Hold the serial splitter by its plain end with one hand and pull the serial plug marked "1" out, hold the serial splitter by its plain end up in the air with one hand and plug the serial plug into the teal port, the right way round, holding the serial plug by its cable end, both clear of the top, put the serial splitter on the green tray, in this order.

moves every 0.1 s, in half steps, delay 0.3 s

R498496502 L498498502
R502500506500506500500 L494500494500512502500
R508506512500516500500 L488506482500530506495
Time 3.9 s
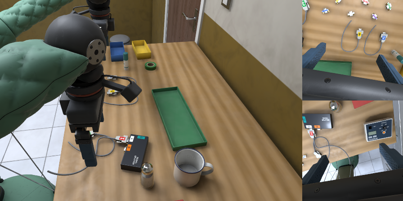C539 R470593328500600500505500400110e392557230 L457599441500600500495500600110e403564554

R514512518500526500500 L483512468502548510500
R519516521500532500500 L479518457502562512488
R521518523500536500500 L479518453504568514500e551512451
R521520525500538498500 L477518453506570514492
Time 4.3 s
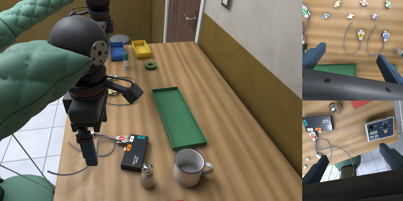C539 R471594329500600500497500400110e393556231 L455600438497600501509500600110e405564552

R521520525500538498500e529486529 L477516455508570512500e552504441
R519520525500538500500 L479520455510570510491e542480439
R519518525500538500500 L483520456510570510500e530450435
R519520527500538498500 L485520456512572508491e528444429
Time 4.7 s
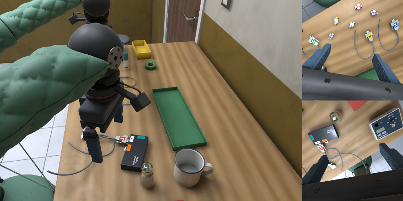C539 R476599334500600500471500404110e397555235 L451604428489599507555500583090e414566543

R519520525500536498500 L489520456512570506500e528454429
R517522524500536500500 L491522456514570504492e524450425
R517524524500538500500 L493522456514572502500e524456423
R517522524500538500500 L495522456514572500494e518452422
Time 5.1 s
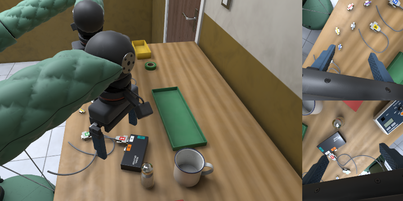C539 R481603338500600500446500416110e401552239 L449609419489597521589500545072e421558531

R515524526500538498500 L499524456514570500500e522470427
R513526524500538498500 L505524456514572498496e528492433
R511526524500538500500 L509526456514570496500e534512443
R511528524500538500500 L511528454512572492500e529514447
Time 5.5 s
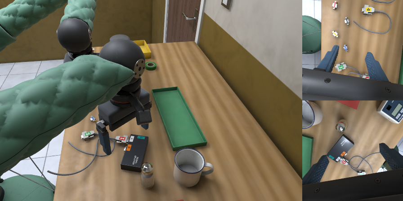C539 R485609343500600500425500433110e406551244 L448614409502594534600500495058e425547516

R509530524500538500500 L515528454512572490500
R507528522500536500500 L519528454510572490500
R505528520500536498500 L523528455510570488500
R501532520500538498500 L527530457508570488500e516522484
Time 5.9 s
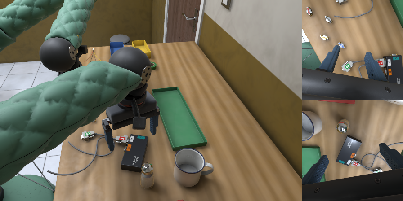C539 R488615347500600500412500453110e410549248 L450620401520591537588500452054e430545503

R497532520500538500500 L531530459506570486500e512522498
R496532518500536500500 L535530463504570486500e510528512
R492532516500538500500 L539530465502572484500e507536526
R488534514500538500500 L541530467500572484500e505542540
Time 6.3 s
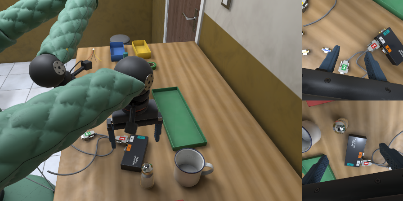C539 R489622351500600500402500479110e413550252 L456626391544585528553501415054e433548497

R486534514500532500500 L541528471498562488500
R486532512500522498500 L541528475498544490500
R488524508500514500500 L530520483498526494500
L512508492
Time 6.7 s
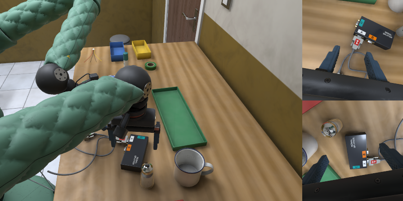C539 R488630354500600500400500509110e415550254 L465634382562579500499501400054e434553501

hold
L496498504498500500500
L498496504
hold
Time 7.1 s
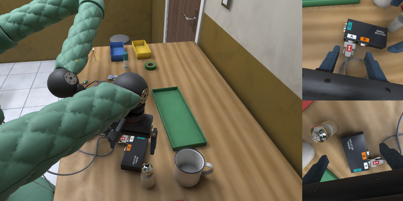C539 R487635356500600500402500518110e416551254 L470638379563577490483501402054e435558505

hold
R496496504 L498496502
R496494504
hold
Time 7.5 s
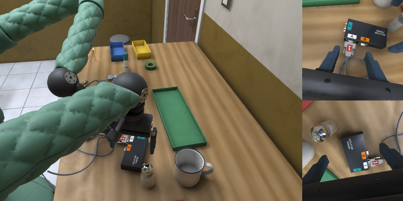C539 R486634356500600500402500518110e416551254 L470637379563577489483500402054e435558505

hold
L498496502
R498502502500500500496 L500500502500500500497
R498522504e516508512 L508516504
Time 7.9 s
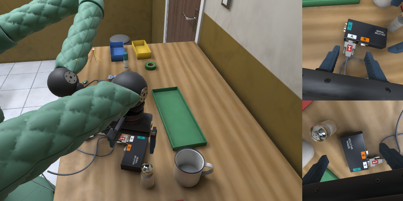C539 R486634356500600500402500518110e416551254 L470637379563577489483500402054e435558505

R498544506498500498481 L516534506
R498564508 L518550506500502500500
R498570506500502500493 L512556504
R498558504 L504548502
R496542502e520522511 L498538502
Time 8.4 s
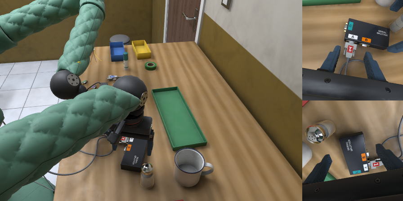C539 R486639356500600500402500518091e417551255 L472641380563577489483500402051e436560506

R496524502 L496520502
R496512502 L496510502
L498504502
R498500502
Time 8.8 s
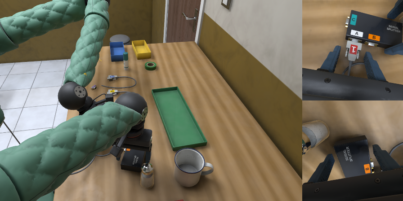C539 R486652357500600500402500518084e421556256 L474651380563577489482500402051e438567505

hold
R498498502500500500460 L498496502498500500460
R498496502500500500460 L498496502498500500460
R498496502500500498460 L498496502500500500460
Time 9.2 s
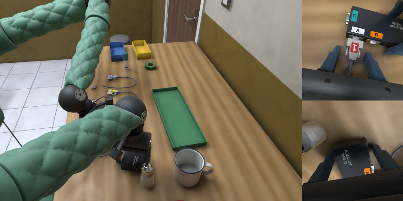C539 R486654357500600500402500518084e421557257 L474653380563577489482500402051e439569505

R498496502500500498460 L498496502500500498468
R498496500500500500490
R498496502498500500490 L498498502500500500500
R498496502498500500490
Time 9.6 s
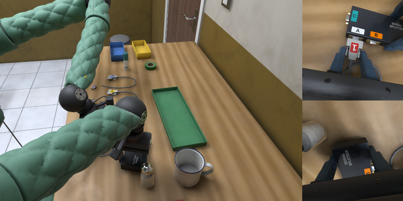C539 R486654357500600500402500518065e421557256 L474653380563577488482500402030e438569505

L498496502
hold
hold
hold
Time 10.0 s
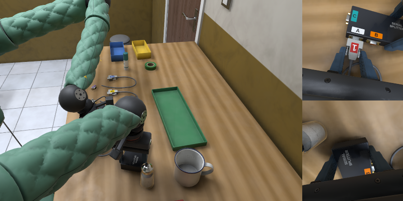C539 R486654357500600500402500518065e421557257 L474653380563577488482500402030e439569505

hold
R498498502500504500500 L490496504500500500500
R498498502500508500500 L484496506500500502500
R500494500498512498500 L480494505500498502500
R504492498498514498500 L476490503500496502500
R506484498 L472484503500496502500
R506476498 L472476505500496502500
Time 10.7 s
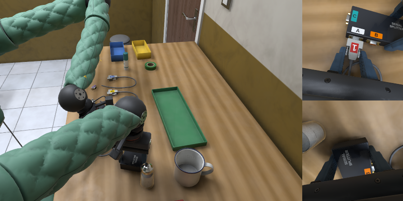C539 R486654357499600500402499519065e421557257 L473653380563577488482500402030e438569505

R498470502500504498500 L488470512500502500500
R496470504500500498500 L497470520500510500500e483488532
R498468504500492500500 L499468528500522500500e473486553
R498462502500484500500 L493464530500532500500
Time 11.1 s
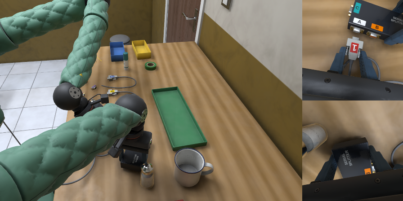C539 R486652357500600499403500525065e421556257 L469651381563577490485500401030e438567505

R498456502500476500500 L487460530500536500500
R498454502500470500500e502496504 L483456528498536500500
R500454502500468500500e502494506 L483454528498536500500
R500454504500468500500e504496506 L487456526498538500500
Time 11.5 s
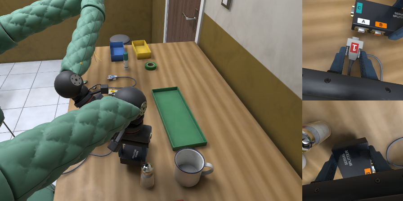C539 R486646357501600499402501520065e419554256 L469645386561577482471500404030e432563515

R500456506500468500500e506500508 L493458522500536500500
R502454506500468500500e508498510 L500456518500536500500
R504456510500468500500 L506458514500536500500
R506456514500468500500 L510458514498536500500
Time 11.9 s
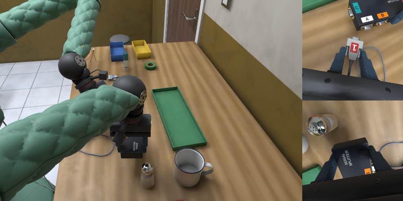C539 R486638357501600499400501501065e417552255 L466637390555577468450500413030e422560530

R508458516500466500500 L514458516498538500500
R510460518500468500500 L516460518498534498500
R511464522500468500500 L519462521500526498500
R513468526500468500500e525498533 L518468518500518500500e492510516
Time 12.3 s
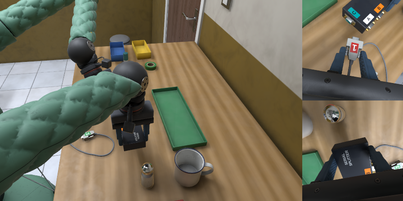C539 R487629359501600499403501477065e417550256 L467629394545577455429500430030e414558539

R513474524500472500500e523498531 L512474512500502500500
R511478520500478500500 L506480506500488500500
R506486510500488500500 L500488500
hold
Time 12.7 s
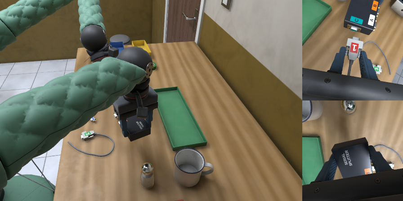C539 R490622363501600500411501455065e419549259 L471621397534577446416500446030e410559545

hold
hold
hold
hold
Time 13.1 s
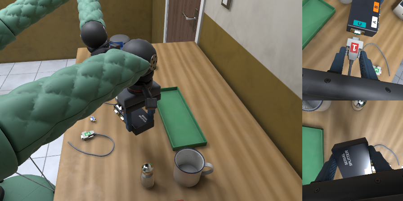C539 R492619366501600499418500443065e421548262 L472618399536577447418500443030e409557545

R496496500
L496498500
hold
L496498500
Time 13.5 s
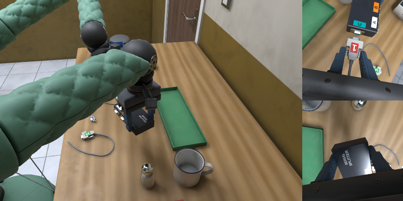C539 R492619366501600499418500443065e421549262 L472618399536577447418500443030e409557545

hold
hold
hold
hold
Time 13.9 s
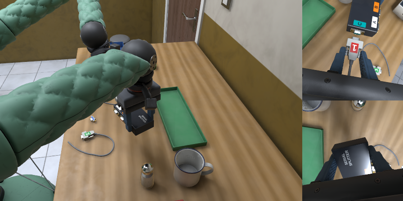C539 R492619366501600499418500443065e421549262 L472618399536577447418500443030e409557545

hold
hold
L498498496500498498500
L500498490
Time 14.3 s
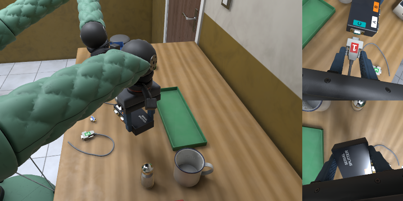C539 R492619366501600499418500443065e421549262 L472618398536577447418500443030e409557545

L502498488498498498500
R498496498 L504496490
L506496490
L506498490
R496496502 L506498488
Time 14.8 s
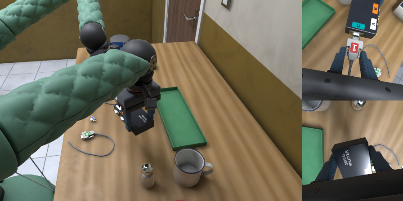C539 R492619366501600499418500443065e421549262 L473619397537576447418500442030e410556543

L506498486498500498500
L508498482496500498500
L508498482
L506496484496500496500
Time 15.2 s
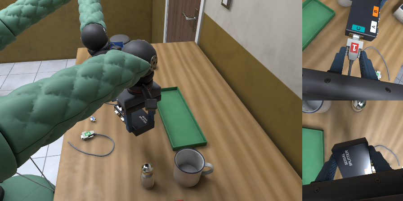C539 R492619365501600499417500444065e421549262 L474619395538576447418500442030e412556542

L504496490
L498496500498500498500
L494496508500500500500e502504500
L490496512500500502500e498502502
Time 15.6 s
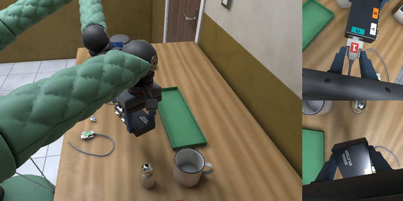C539 R493619364502600498417500444065e421548261 L475619393538576447419500442030e413557540

L490498512
L494498506
L498498500502500500500
hold
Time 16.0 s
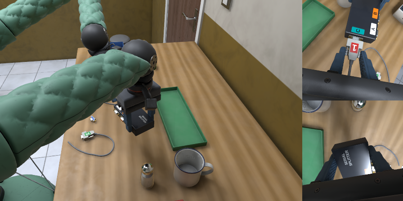C539 R492619366501600499417500444065e421548262 L474618395538576447418500442030e412556541

hold
hold
hold
hold
